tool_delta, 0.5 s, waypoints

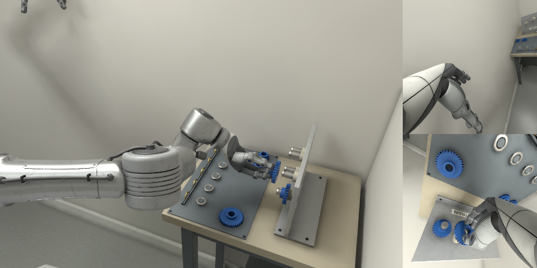R 186 623 700, 91 2 -42, 14 92 36, 21, tips 15 31 134, 26 69 135, 6 68 135, -11 47 60. L -526 307 1158, 0 100 0, -87 0 -50, 104, tips 9 10 133, 25 -112 135, 6 -113 135, -11 -113 131. Base. Camera 758, 0 58 81, 100 0 0

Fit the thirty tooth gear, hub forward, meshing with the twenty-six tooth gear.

R500499505502497495486t501521494i498490497m500492497r500500500 L500501500500500500500t500500500 B500500500
